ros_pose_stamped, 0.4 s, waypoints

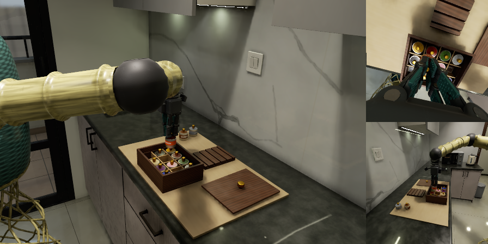R 703 1 166, 1 0 -100, 28 -96 0, 7. Base. Camera 458 -1013 656, 26 88 -39, 96 -27 3
pose: {position: {x: 0.7027, y: 0.0014, z: 0.1659}, orientation: {x: -0.990, y: -0.140, z: -0.007, w: 0.000}}
gripper: {position: 0.0075}
base: {forward: 0.0000, left: 0.0000, turn_left: 0.000}

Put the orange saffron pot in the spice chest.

pose: {position: {x: 0.6790, y: -0.0182, z: 0.1571}, orientation: {x: -0.990, y: -0.140, z: 0.001, w: -0.001}}
gripper: {position: 0.0000}
